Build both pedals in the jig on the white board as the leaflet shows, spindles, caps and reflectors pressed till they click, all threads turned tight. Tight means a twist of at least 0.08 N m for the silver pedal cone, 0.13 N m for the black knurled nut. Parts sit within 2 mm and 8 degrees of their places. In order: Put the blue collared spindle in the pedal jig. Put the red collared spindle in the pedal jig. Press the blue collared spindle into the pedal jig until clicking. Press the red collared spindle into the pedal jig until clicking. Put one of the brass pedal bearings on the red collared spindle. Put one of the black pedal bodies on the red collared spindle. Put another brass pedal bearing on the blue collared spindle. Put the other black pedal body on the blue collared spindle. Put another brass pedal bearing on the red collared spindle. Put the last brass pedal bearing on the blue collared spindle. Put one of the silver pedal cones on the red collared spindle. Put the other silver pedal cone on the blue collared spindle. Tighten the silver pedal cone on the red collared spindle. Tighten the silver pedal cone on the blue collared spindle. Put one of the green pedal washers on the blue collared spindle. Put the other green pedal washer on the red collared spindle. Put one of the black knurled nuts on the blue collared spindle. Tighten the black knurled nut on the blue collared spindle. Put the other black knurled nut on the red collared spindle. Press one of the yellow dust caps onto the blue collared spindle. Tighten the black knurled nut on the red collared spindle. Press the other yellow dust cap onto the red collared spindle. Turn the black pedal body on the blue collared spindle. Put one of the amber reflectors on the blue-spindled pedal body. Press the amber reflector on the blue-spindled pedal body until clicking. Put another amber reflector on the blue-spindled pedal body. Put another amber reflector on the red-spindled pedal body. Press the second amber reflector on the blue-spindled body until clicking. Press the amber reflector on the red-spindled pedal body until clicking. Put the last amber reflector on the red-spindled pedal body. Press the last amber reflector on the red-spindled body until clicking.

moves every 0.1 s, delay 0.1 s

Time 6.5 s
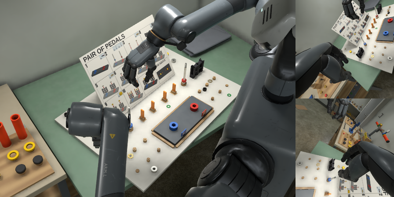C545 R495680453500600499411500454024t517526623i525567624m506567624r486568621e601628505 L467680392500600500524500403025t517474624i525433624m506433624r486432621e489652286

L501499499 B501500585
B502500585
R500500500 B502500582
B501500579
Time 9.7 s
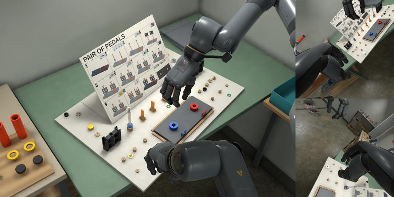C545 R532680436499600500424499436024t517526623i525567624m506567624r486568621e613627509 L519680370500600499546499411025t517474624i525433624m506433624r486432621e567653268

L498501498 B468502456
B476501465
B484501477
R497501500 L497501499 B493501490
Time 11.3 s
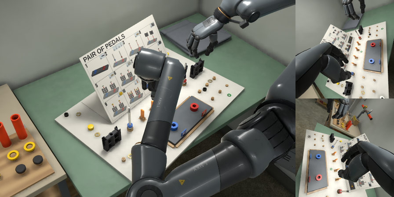C545 R553680495500600500402500481024t517526623i525567624m506567624r486568621e665627516 L509680444500600499496499400025t517474624i525433624m506433624r486432621e504652330

R501498495
hold
hold
hold
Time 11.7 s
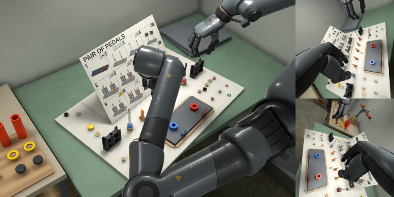C545 R554679495499600500402499482024t517526623i525567624m506567624r486568621e666627516 L510679444500600500495500400025t517474624i525433624m506433624r486432621e501652334

hold
hold
hold
R501501500 L500502499
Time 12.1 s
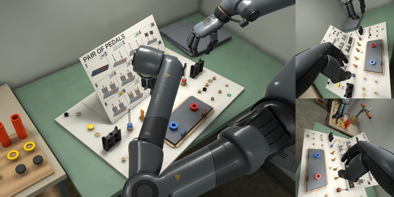C545 R553680496500600500402500482024t517526623i525567624m506567624r486568621e666627516 L509680445500600499495499400025t517474624i525433624m506433624r486432621e501652333

R498510510500502501500 L493514506501498500500
R495522522500504502500 L484527515502496500500
R494530530500505502500 L479537521503495500500
R493534533500505502500 L477542522504495500500
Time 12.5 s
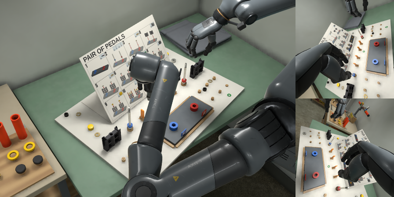C545 R552686501498600500401498486024t517526623i525567624m506567624r486568621e666629516 L505687449500600502499502400025t517474624i525433624m506433624r486432621e501656335

R494535534500505503500 L476545522505494501500
R494535534500506503500 L476544521505494501500
R494534534500506503500 L478542521504494501500
R494534534500505503500 L479539520504495501500
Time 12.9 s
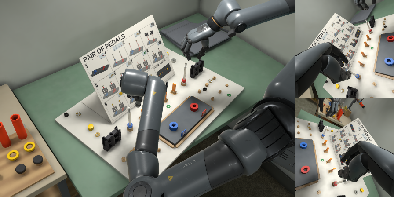C545 R549701516494600500400494494024t517526623i525567624m506567624r486568621e665636518 L495706459500600508507508401025t517474624i525433624m506433624r486432621e502668341

R494533532500505503500 L482532517503496500500
R495529529500505503500 L487524512503497500500
R496523523501504502500 L493513506502498501500
R497518517501503501500
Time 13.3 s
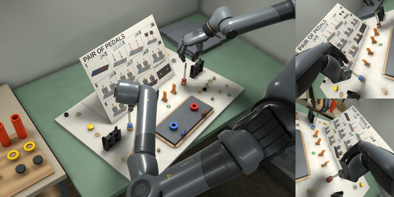C545 R547715530491600500400491501024t517526623i525567624m506567624r486568621e661644519 L488718466499599512512512401025t517474624i525433624m506433624r486432621e504676347

R498509509500502501500
hold
hold
hold
hold
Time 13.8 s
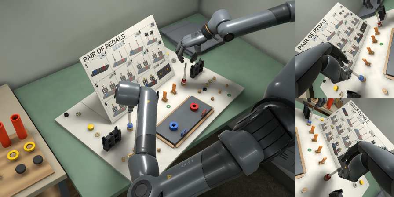C545 R546718533490599500401490504024t517526623i525567624m506567624r486568621e660647520 L488719466499599512513512402025t517474624i525433624m506433624r486432621e504677347

hold
R500499500
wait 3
R499510500 L500509501
R499519500 L499518502500499499500
R499523500 L499522502
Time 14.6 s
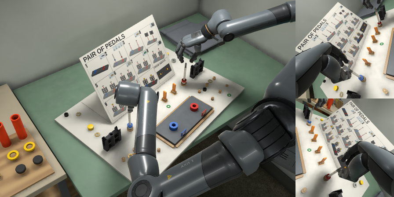C545 R546719533490599500401490504024t517526623i525567624m506567624r486568621e660648520 L488720466498599512513512402025t517474624i525433624m506433624r486432621e504677347

R500520500e496508500 L500520501
R500516499 L500516500
R500510500 L501511499
R501506499 L500506499
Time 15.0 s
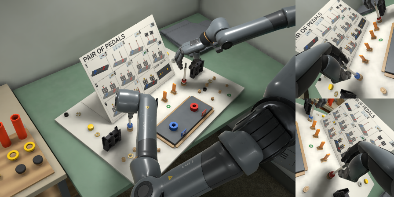C545 R546728533490599500401490504024t517526623i525567624m506567624r486568621e658652520 L488728466500599512514512402025t517474624i525433624m506433624r486432621e506681348

hold
R500500501
hold
Rt500502500i500499500m500498500r500497500 Lt500497500i500502500m500502500r500503500
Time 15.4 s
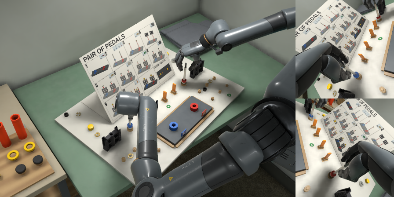C545 R546729533490599500401490504024t517526623i525567624m506567624r486568621e658653519 L488730466499599512514512402025t517474624i525433624m506433624r486432621e507681348

Rt500505500i500496500m500496500r500494500 Lt500495500i500504500m500504500r500505500
Rm500495500 Lt500495500m500504500r500505500
Ri500496500m500495500r501494500 Lt500495500i500504500m500504500r500505500
Rt500503500i500496500m500495500r501494500 Lt500496500i500504500m500504500r500505500
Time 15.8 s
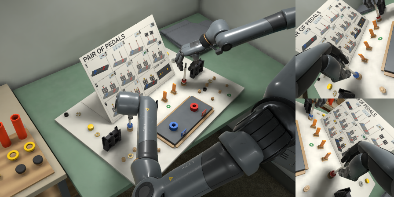C545 R546729533490599500401490504017t517530623i525564624m506564624r486563621e658653520 L488730466499599512514512402017t517470624i525436624m506436624r486437621e507681348

Rt500503500i500496500m500495500r501494500 Lt500496500i500504500m500504500r500506500
Rt500503500i500496500m500495500r501494500 Lt500496500i500504500m500504500r500506500
Rt500503500i500496500m500495500r501494500 Lt500495500i500504500m500504500r501506500
Rt500503500i500496500m500495500 Lt500495500i500504500m500505500r500505500
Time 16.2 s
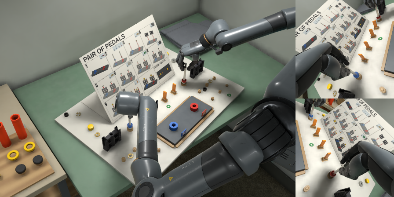C545 R546729533490599500401490504009t517533623i525559624m506558624r487556621e658653519 L488730466499599512514512402008t517465624i525441624m506441624r487443621e507681348

Rt499504500i500496500m500495500 Lt500495500i500505500m500505500
Rt499504500i500496500 Lt500500499i500505500m500505500
Rt500499500i500495500m500500499 Lt501496498i500501499m500500499r500501500
Rt500503499i500499499m500498499r500497500 Lt501491497i500502498m500500499
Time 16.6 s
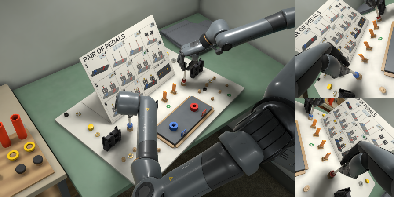C545 R546729533490599500401490504002t517536624i524555625m506553625r487552621e658653519 L488730466499599512514512402001t517463624i524445625m506445625r487448621e507681348

Rt501508497i500498498m500497498 Lt501487496i500503498m500500499
Ri500499499m500497499 Lt501491497
R500496500i500498499m500497499 L501495500t501495499i500504499
R500491500i500497499 L501491500m500503499
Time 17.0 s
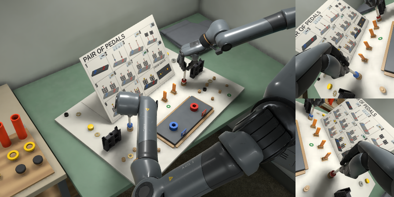C545 R546730533490599500401490504000t517537623i524554624m506553625r487549621e658653519 L488730466499599512514512402000t517460623i524444624m506444625r487449621e507681348

R500486500 L500486500
R500483500 L500482500t501494498
R500478500 L500478500
R500476500t500507498i500496499m500496498 L501477500t501492497m500503498
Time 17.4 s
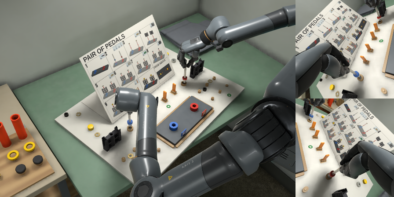C545 R546724533490599500401490504000t517537623i524554624m506553625r487549621e658650520 L488725466499599512514512402000t517460623i524444624m506444625r487449621e506679348

R500484499t500508498i500495499 L500484500i500505498
Ri500495498m500495498 Lt501491497
Rt501509498 Lt501491497m500503499
Rt501509497r500499500
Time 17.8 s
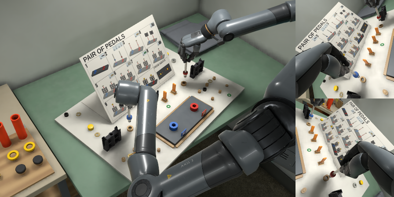C545 R546718533490599500401490504000t517538623i524554624m506553625r487549621e659647520 L488718466499599512514512402000t517460623i524444624m506444624r487449621e504677348

hold
hold
R503497485501499500500 L515497499500501500500
R505495469 L531495498
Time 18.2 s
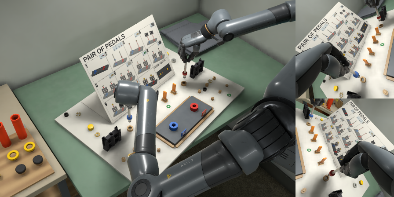C545 R546718533490599500401490504000t517538623i524554624m506553625r487548621e659647520 L488718466499599512514512402000t517460623i524444624m506444625r487449621e504677348

R507494458501499499500 L543493497501502500500
R509492453501498499500 L549492497501502500500
R509492451501498500500 L550492497500502500500
R508494452501498500500 L549493498500502500500
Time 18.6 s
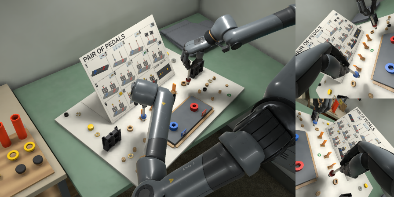C545 R548716517490600502400490501000t517538623i524554624m506553625r487548621e664647518 L505716465500599513511513401000t517460623i524444624m506444625r487449621e507680345

R507494454501498499500 L546494498500502500500
R507494458501498499500 L542494498500502499500
R506495465501498499500e499505500 L535495498500502499500
R505497474e499501501 L526496499
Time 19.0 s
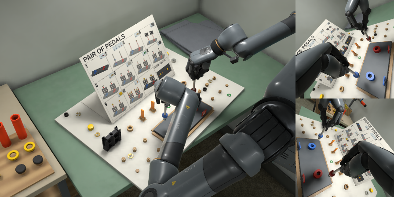C545 R551713498491600504400491499000t517538623i524554624m506553625r487548621e666650517 L524713464500599513509513401000t517460623i524444624m506444625r487449621e510685346

R503499486e498502500 L513498499500501500500
R501499496
L500500500
hold
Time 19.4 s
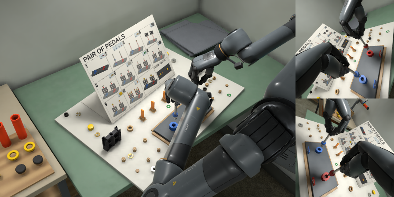C545 R553712490491600504400492498000t517538623i524554624m506553625r487548621e666651517 L531711463500599513507513401000t517460623i524444624m506444625r487449621e511687347

R500501500 L500501500
R500506500501499501500 L500507500501500500500
R501511499501499503500 L500513500
R501514499 L500515499501500500500
